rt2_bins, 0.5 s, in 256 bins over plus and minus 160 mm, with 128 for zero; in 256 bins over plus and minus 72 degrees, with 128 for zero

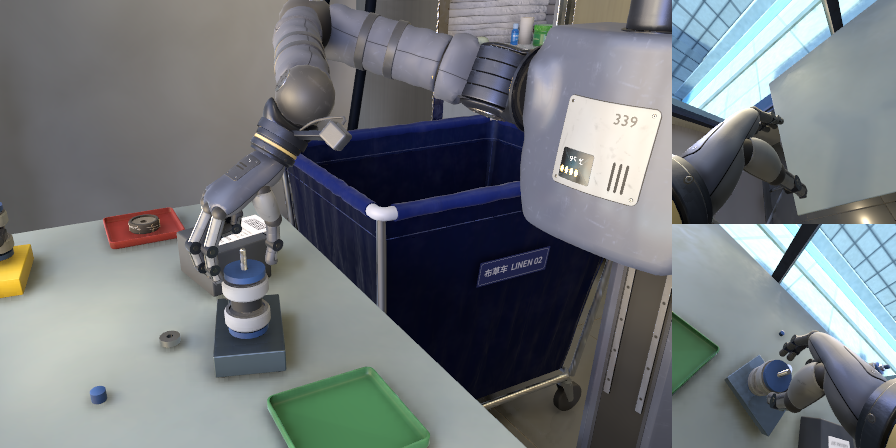R 526 -191 136, 0 0 -100, 100 2 0, 62, tips 15 8 124, 24 84 125, 6 85 125, -10 40 63, -21 39 59. L 466 363 229, 0 0 -100, -100 0 0, 96, tips 15 12 123, 21 -106 124, 4 -106 125, -13 -107 122, -28 -104 102. Base. Camera 764 430 465, -48 -79 -39, -85 52 -1

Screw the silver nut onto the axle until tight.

0 142 115 156 128 128 145 91 128 128 128 128 128 128 128 128 128 128 128 130 128 128 128 128 128 128 128 128 128 0 128 128 128 128 128 128 128 128 128 128 128 128 128 128 128 128 128 128
